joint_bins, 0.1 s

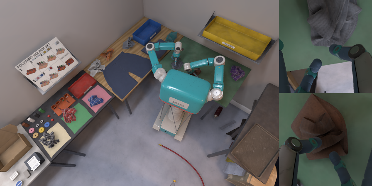R joints 112 14 -88 111 82 -98 -30, 356 0 869, 47 -29 -83, -71 43 -55, 21, tips 0 -17 123, 95 0 110, 0 17 123, -95 0 110. L joints 83 66 -60 119 -81 96 1, 405 229 912, 0 1 -100, 33 -95 -1, 21, tips 0 17 123, 90 0 114, 0 -17 123, -94 0 110. Torso joints 329. Base. Camera -753 -31 2350, 37 27 -89, 46 -89 -8

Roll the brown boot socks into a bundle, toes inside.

125 138 133 133 133 131 123 41 128 128 128 128 128 128 128 128 128 128 128 128 128 128 128 128 128 128 128 42 128 128 128 128 128 128 128 128 128 128 128 128 128 128 128 128
